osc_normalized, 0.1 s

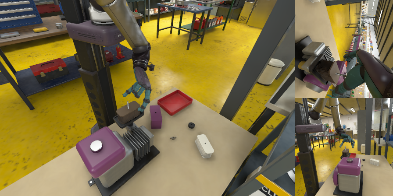R 351 -250 268, -28 -67 -68, 92 -38 0, 96, tips 15 -12 123, 23 104 125, 6 101 125, -10 41 66, -21 39 59. Base. Camera 589 -616 674, -32 67 -67, 90 44 1

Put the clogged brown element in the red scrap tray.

[-0.002, -0.005, -0.014, 0.000, 0.000, 0.000, -1.00, 0.000, 0.036, 0.003, 0.003, -0.039, 0.001, 0.001, -0.030, 0.001, 0.000, 0.000, 0.000, 0.000, 0.000, 0.000, 0.000, 0.000, 0.000]
